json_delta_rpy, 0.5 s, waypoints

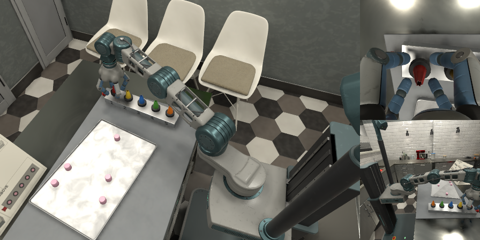R 716 -260 80, 2 0 -100, -69 73 -2, 54, tips 0 -37 157, 37 0 157, 0 37 157, -37 0 157. Base. Camera 228 496 993, 13 -59 -79, -96 -28 5

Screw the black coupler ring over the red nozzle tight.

{"arm": {"position": {"x": -0.8, "y": 0.3, "z": -0.7}, "rotation": {"roll": 0.0, "pitch": 0.0, "yaw": -1.6}, "grip": 0.28, "thumb": {"thumb_x": 0.0, "thumb_y": 6.0, "thumb_z": 0.0}, "index": {"index_x": -4.0, "index_y": 0.0, "index_z": 0.0}, "middle": {"middle_x": 0.0, "middle_y": -4.0, "middle_z": 0.0}, "ring": {"ring_x": 4.0, "ring_y": 0.0, "ring_z": 0.0}}}
